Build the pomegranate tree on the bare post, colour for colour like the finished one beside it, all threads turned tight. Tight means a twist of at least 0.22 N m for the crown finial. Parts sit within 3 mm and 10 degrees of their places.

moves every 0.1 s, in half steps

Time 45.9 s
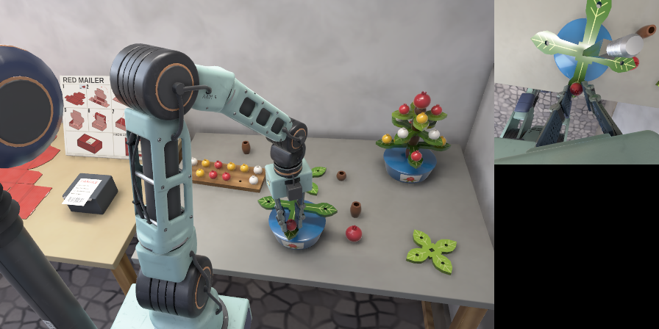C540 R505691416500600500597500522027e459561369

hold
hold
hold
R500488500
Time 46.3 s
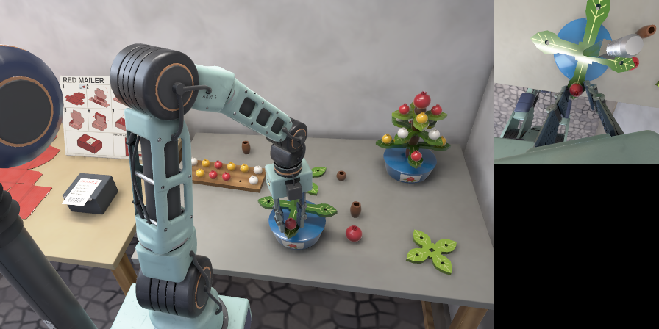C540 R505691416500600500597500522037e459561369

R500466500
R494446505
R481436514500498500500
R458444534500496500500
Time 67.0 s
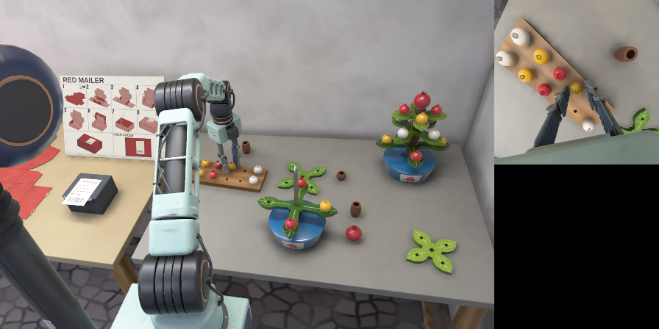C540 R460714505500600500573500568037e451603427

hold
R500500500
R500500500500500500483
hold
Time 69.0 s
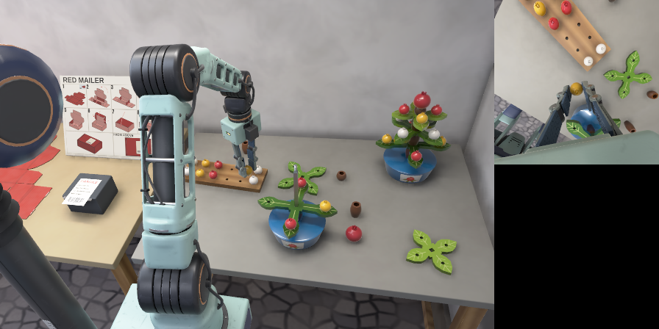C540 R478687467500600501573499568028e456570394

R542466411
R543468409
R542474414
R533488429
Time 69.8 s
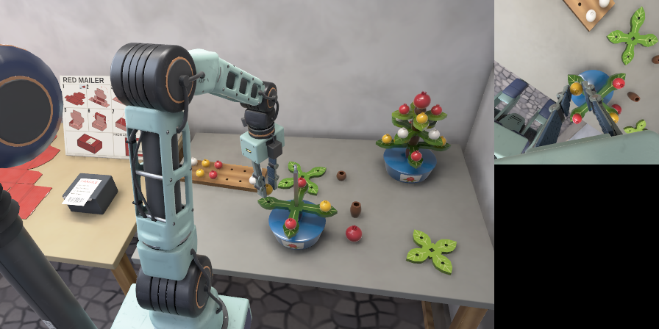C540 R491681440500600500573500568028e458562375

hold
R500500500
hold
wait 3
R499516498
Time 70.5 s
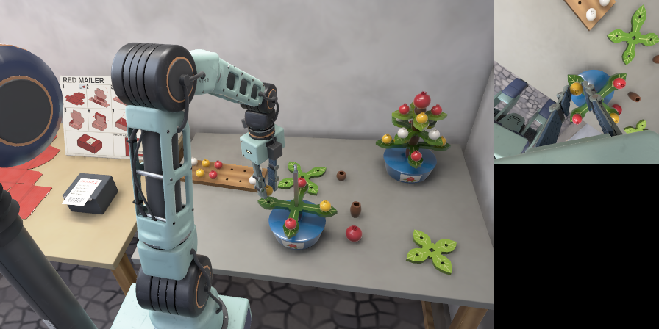C540 R491682440500600500573500568028e458562375

R499532498
R500536500
R500530500
R500522500
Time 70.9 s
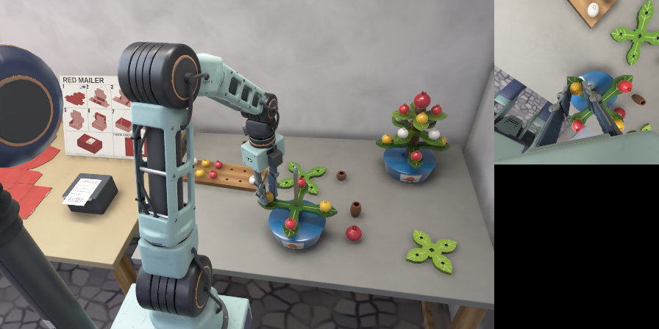C540 R491689440500600500573500568028e459563379

R498516501
hold
R499504498
hold
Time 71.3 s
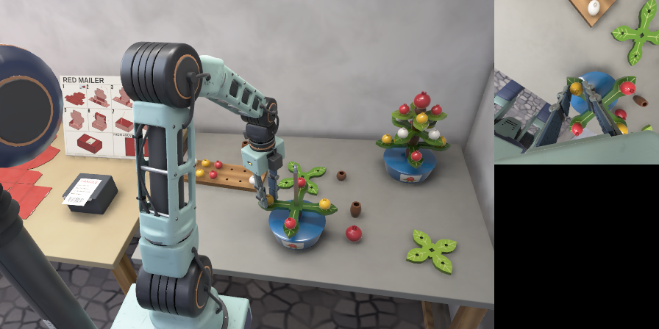C540 R491691440500600500573500568028e459564380

R498502501
hold
hold
R498500501500500500510
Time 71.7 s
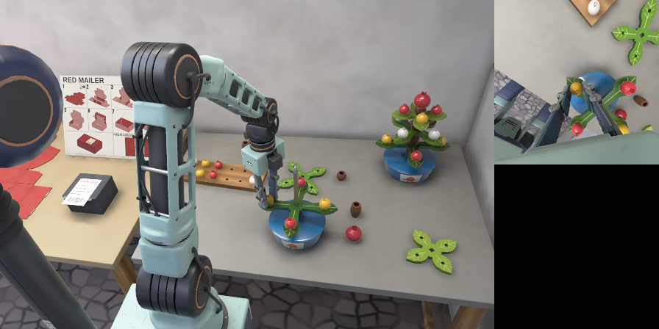C540 R491691440500600500573500568028e459564380

R498500501501500502509
hold
hold
R500498500
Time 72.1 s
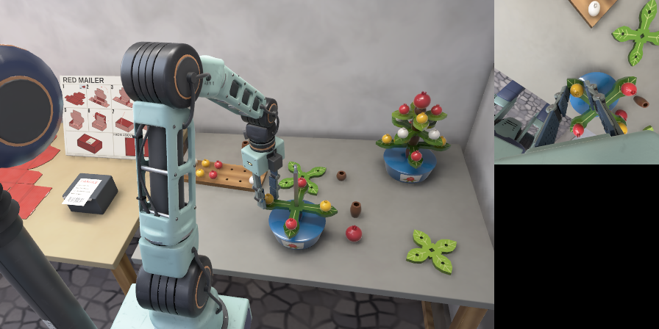C540 R491691440500600500573500568037e459564380

R500482500
R502460499
R506434500
R511418506
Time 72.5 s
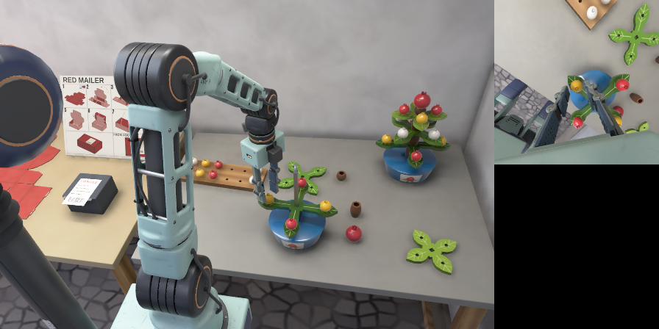C540 R491683440500600501573500568037e458562375

R520428514
R532454522
R551486535
R566512543499500498500
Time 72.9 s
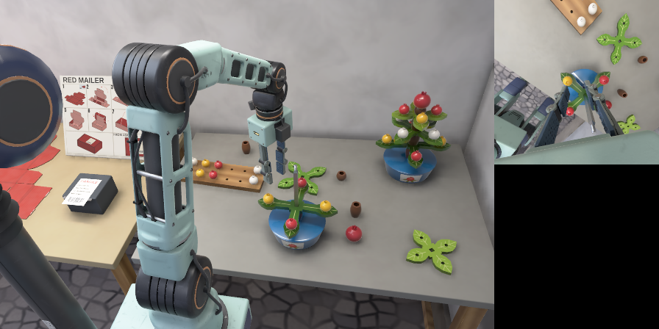C540 R498672445500600501573500568037e459562376

R582524543
R592520536500500500511
R599516523
R600516511e541532541
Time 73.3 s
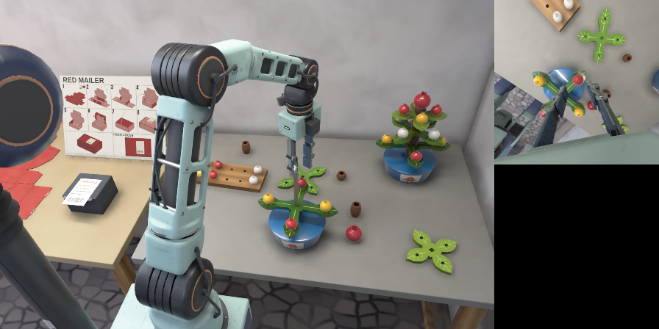C540 R518676452499600499573501568048e469569389

R597526498
R593542491
R586554486
R581560483
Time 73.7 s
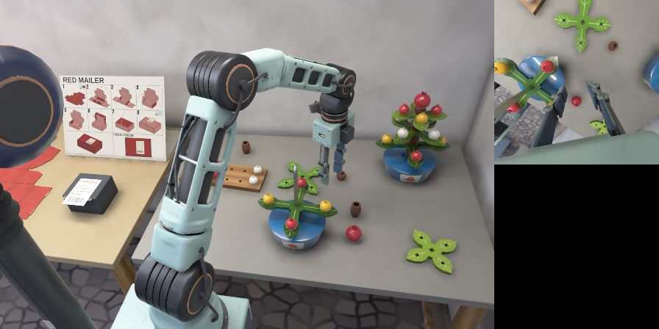C540 R538685451499600500573501568048e480577396

R576566484
R569568485
R549562489
R533552492
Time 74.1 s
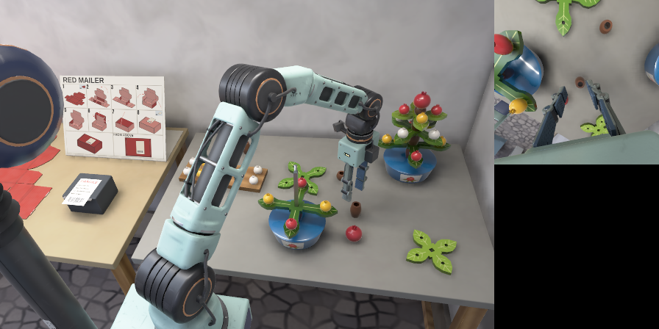C540 R552699448499600500573501568048e491587400

R516536497
R504520499
R500508500
hold
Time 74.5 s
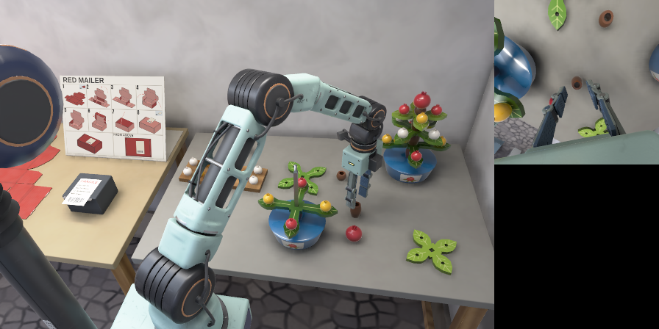C540 R554704447500600500573500568048e493589401

hold
hold
hold
R500516500
R501534502
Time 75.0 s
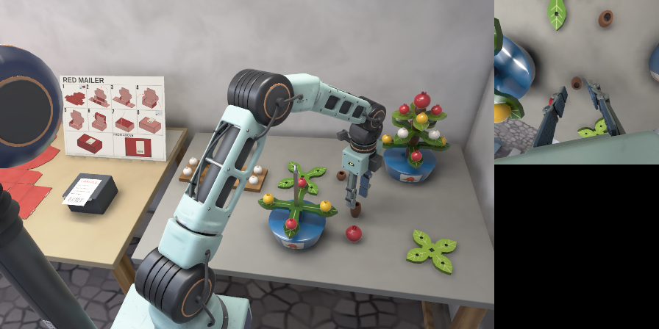C540 R554705447500600500573500568048e494590402

R501548502
R501546502
R500536500
R500522500
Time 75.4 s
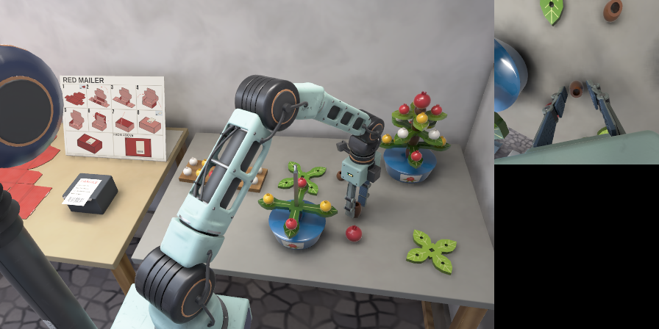C540 R554715448500600500573500568048e496594404

hold
hold
hold
R500500500500500500474
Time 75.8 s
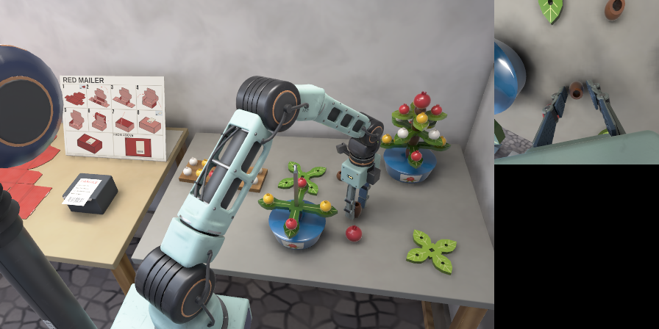C540 R554716448500600500573500568048e497594404

hold
hold
hold
hold
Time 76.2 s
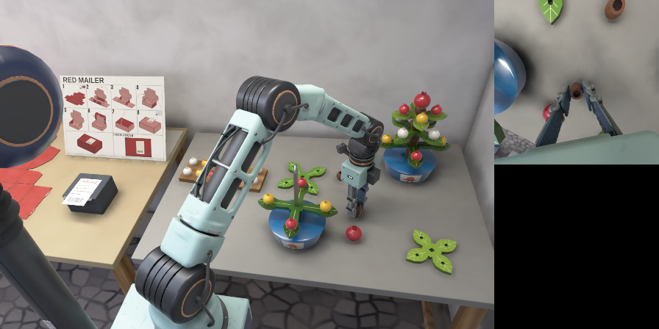C540 R554716448500600500573500568029e497595404

hold
R500488500
R500470500
R497442500
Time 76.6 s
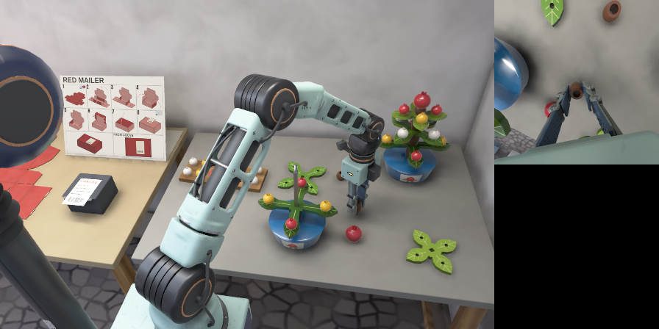C540 R554712448500600500573500568028e496593404

R496416498
R493398498e466456479
R489392496
R480394496
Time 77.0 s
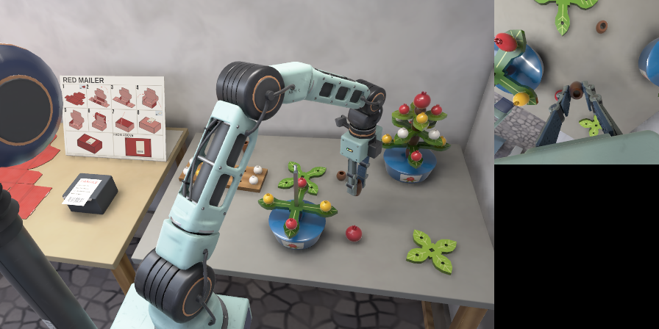C540 R552690447500600501573500568028e489584399

R475396493
R467398492
R455402491
R444410488
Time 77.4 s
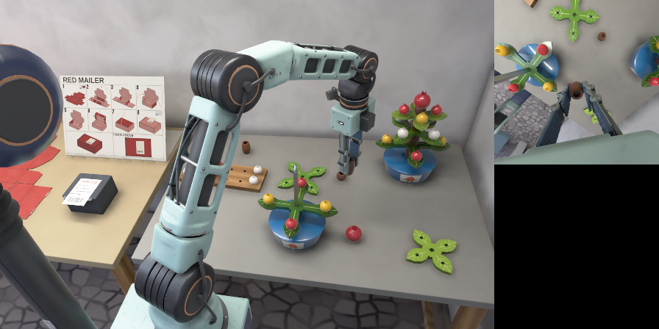C540 R544668445500600501573499568028e481574391

R433418484498502501500
R423432482
R412444481
R408452479
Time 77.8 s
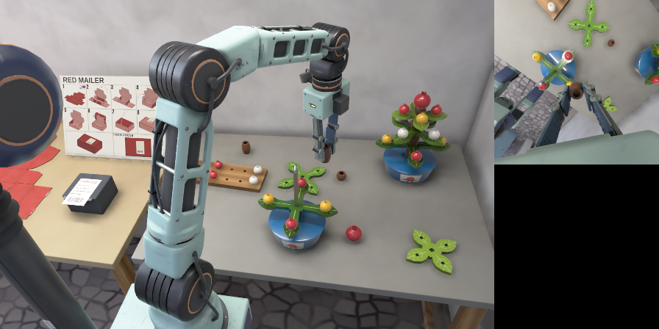C540 R529655442500600500574500568028e469565380

R405454479
R414460480
R427472484
R451488489
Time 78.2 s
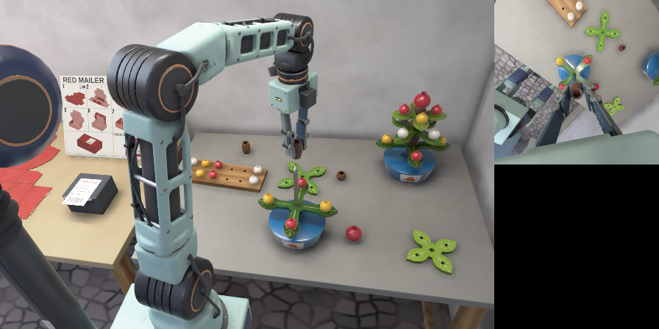C540 R510646437500600500574500568028e459560367

R472502495
R489508499500500500500
hold
hold
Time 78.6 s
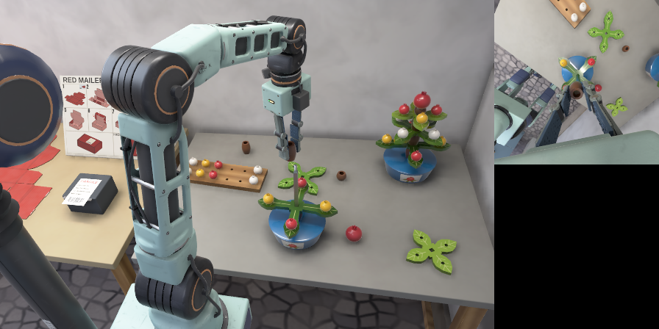C540 R507647437500600500574500568028e458559365

hold
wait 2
R511506491
R519516486
R516524488
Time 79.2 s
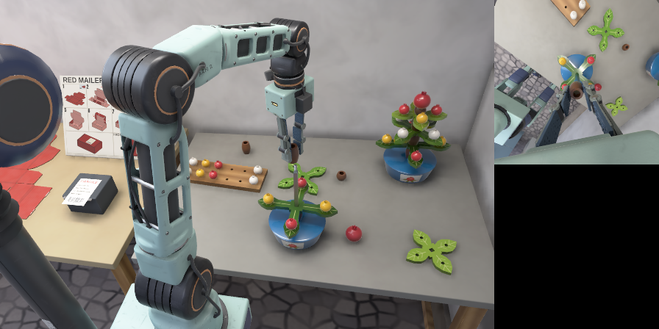C540 R509648436500600500574500568028e459559365

R506530495
R502532499
R500534500
R498538501
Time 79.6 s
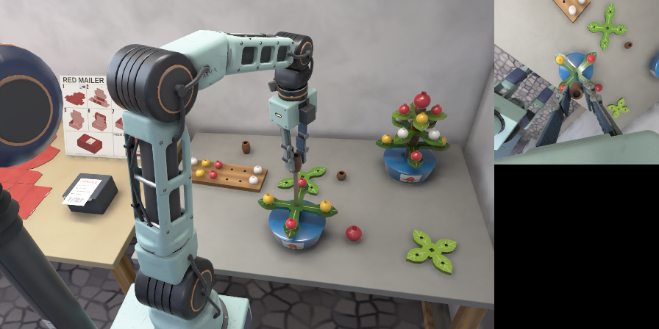C540 R510655435500600500574500568028e459560367

R498546501
R500562500
R500576500
R500580500
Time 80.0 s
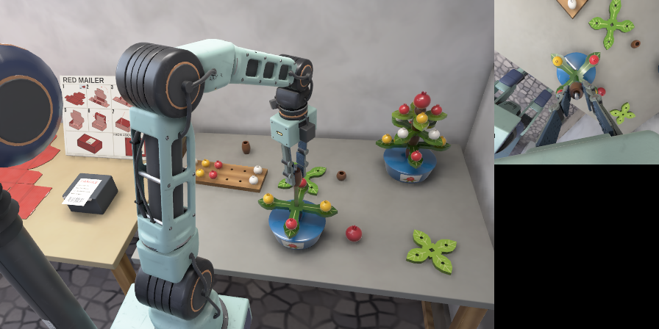C540 R510667435500600500574500568028e461561371

R501580502
R500574500
R500562500
R500542500
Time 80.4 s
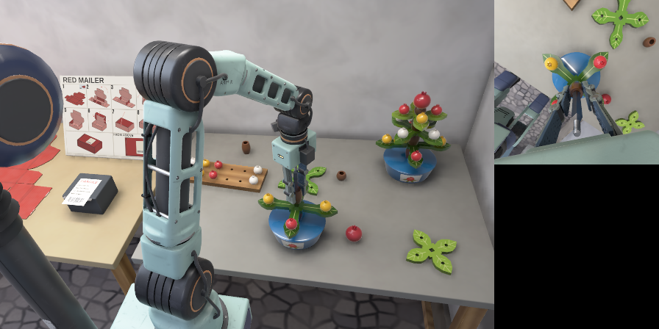C540 R510683435500600500574500568028e465564378

R500522500
R500508500
hold
hold
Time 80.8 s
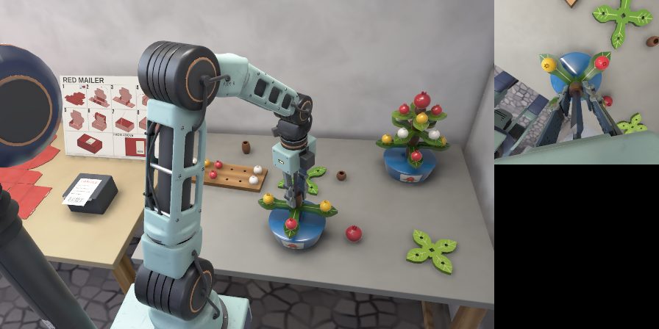C540 R510687435500600500574500568028e466564380

R500504500500500500515
hold
hold
hold
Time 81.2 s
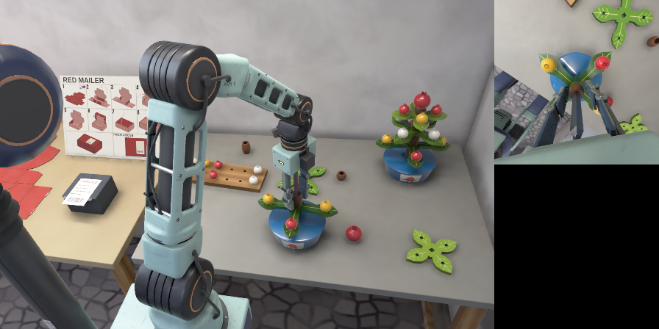C540 R510688435500600500574500568044e466565380

hold
hold
R500488500
R500468500
R492456507
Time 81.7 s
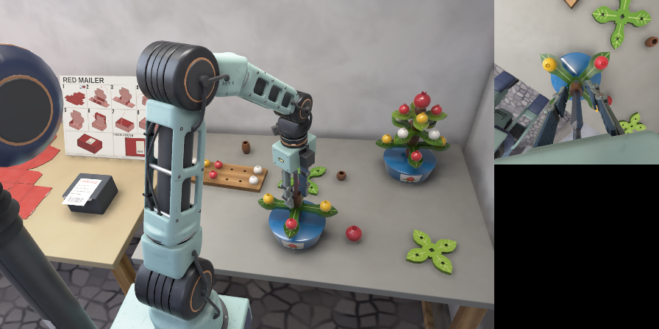C540 R510686435500600500574500568044e465564378

R483454520500498500500
R467464544500494500500
R447476570500490500500
R436490585498486501500
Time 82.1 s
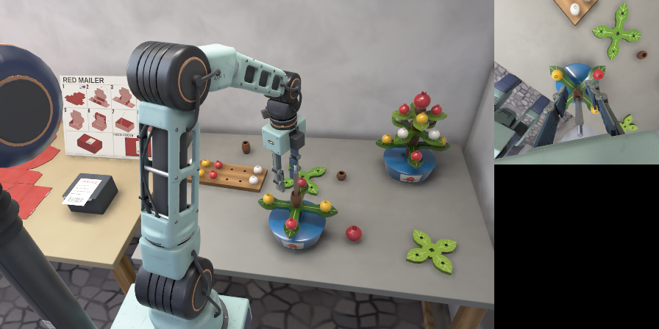C540 R503677444500600500571499571044e462563378

R438500591500482500500
R455512589500482500500e493526559
R480526578501484502500
R513542563501484502530
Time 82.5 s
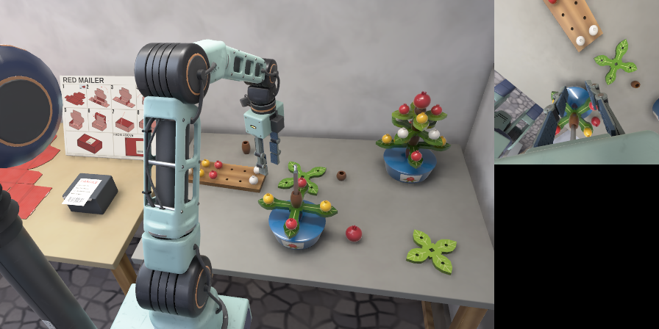C540 R493679463500600499561500579044e461569391

R547554552503482500500
R566558551502482499500
R574554558500482500500
R576548569500480500500
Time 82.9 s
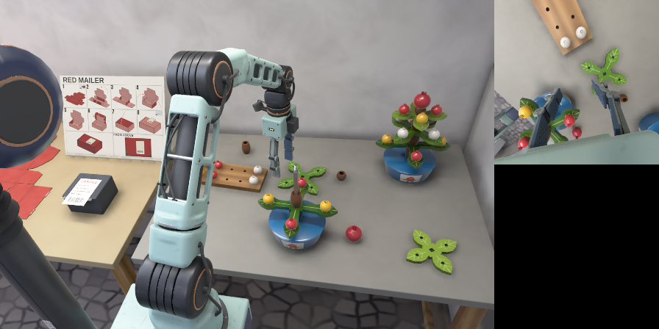C540 R503689473500600499552501586073e470580405

R575542578503480500500
R560540569503482500500
R546544553502488499500
R529542533503494497500
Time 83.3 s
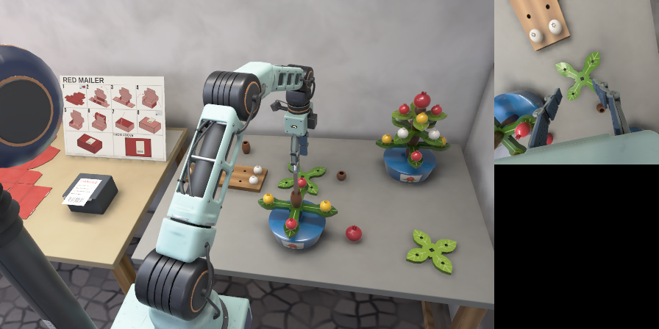C540 R518700489499600499539502592074e480597417

R513530515
R504514505
hold
R500502500500500500500
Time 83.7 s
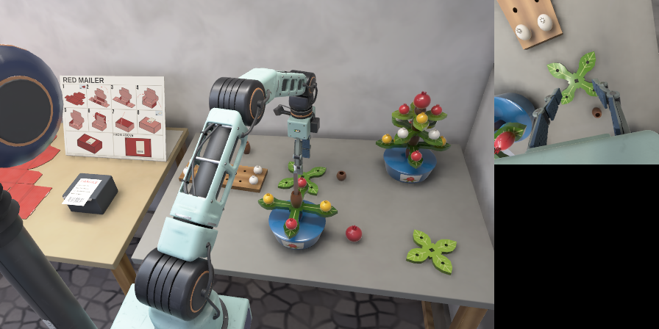C540 R520705491500600500538500593074e482601419

hold
hold
hold
R499520498
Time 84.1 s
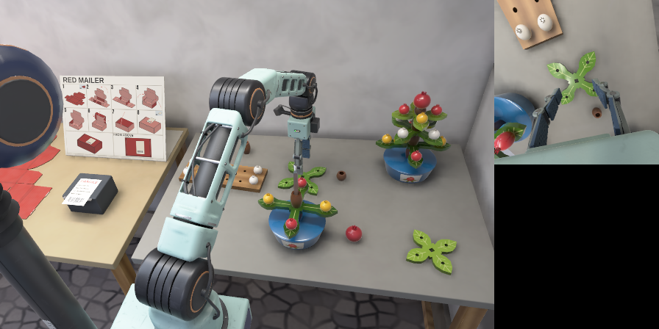C540 R520705491500600500538500593074e482601419

R499542498
R500560500
R501562502
R500548500
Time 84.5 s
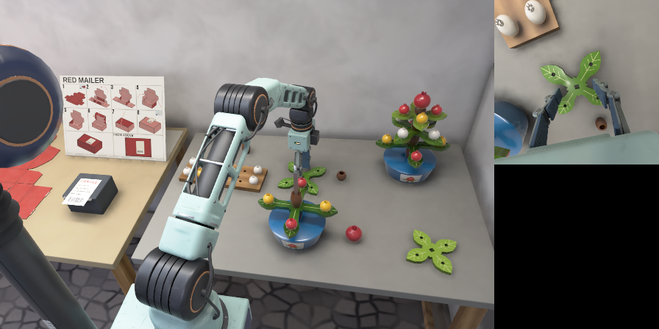C540 R520718491500600500538500593074e483606421

R498528501
R500510500
hold
R500500500
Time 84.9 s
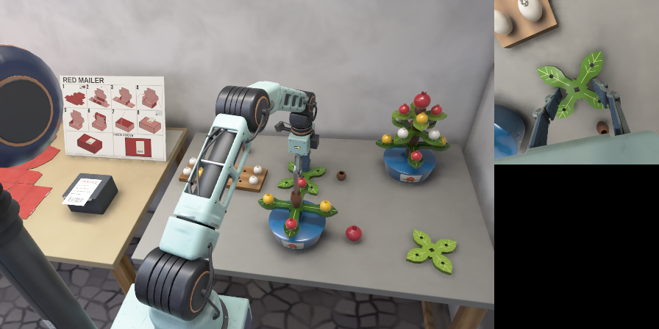C540 R520720491500600500538500593074e484607422

R500500500500498500475
hold
R500500500500500500500
hold
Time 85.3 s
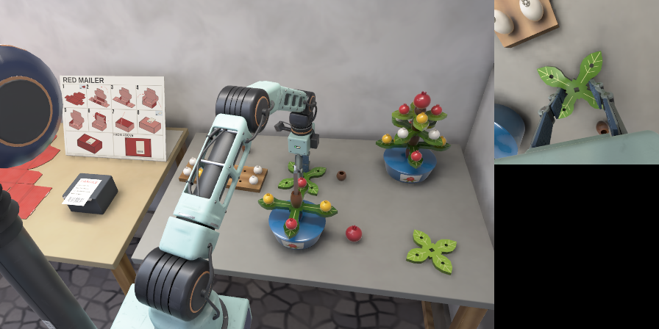C540 R520720491500600500537500593059e484607422

hold
hold
R500498500
R500482500
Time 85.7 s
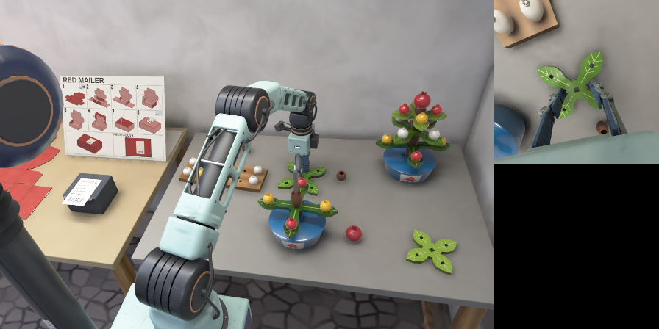C540 R520719491500600500537500593058e484607422

R500458500
R499424498
R498402494500498500500
R498392489e481448472
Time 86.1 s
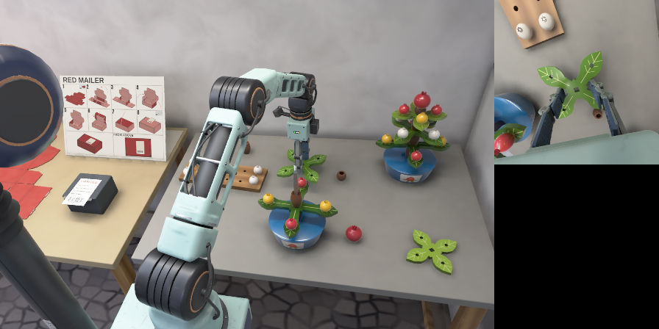C540 R520703490500600500537500593058e482600418

R496390483500496500500
R492394475
R491394468498496501500
R487400458498496501500
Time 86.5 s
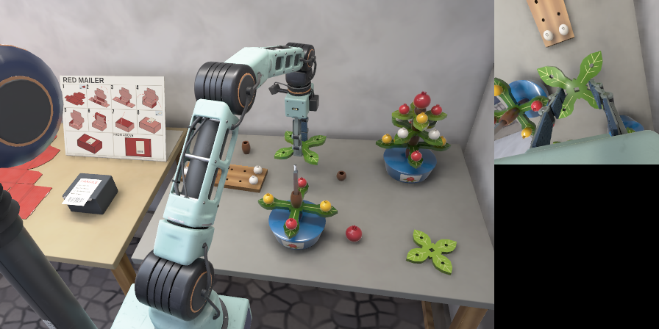C540 R518679484500600500534500594058e478588410

R485406452498496501500
R481412442500496500500
R479418430500496500500
R476428420497496500500
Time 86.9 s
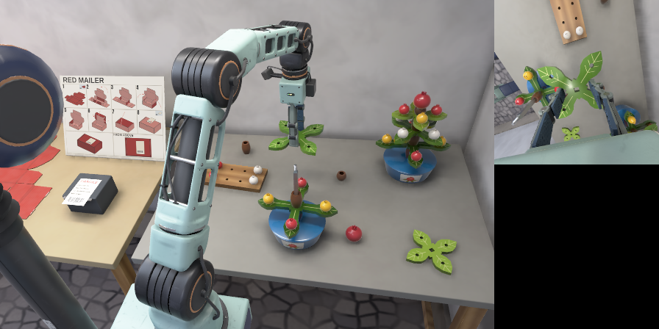C540 R514663473500600501532499595058e472575396

R475436413497496500500
R474446412
R473452407498496501500
R473460405
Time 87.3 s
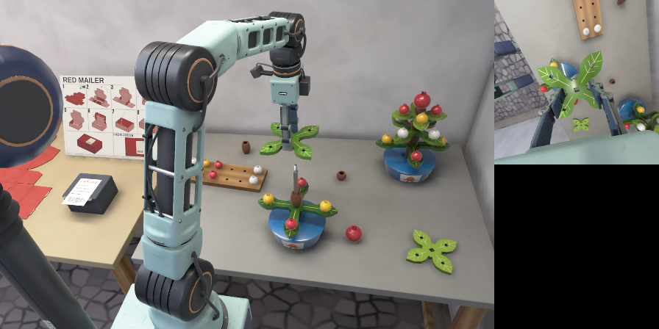C540 R509651454501600501529499596058e465564378

R473468407498496501500
R477486425
R484506448
R493518474
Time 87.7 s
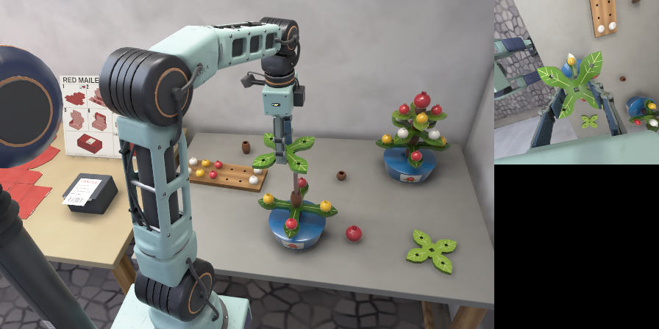C540 R504647438500600501527499596058e458559363

R499518490
hold
hold
hold
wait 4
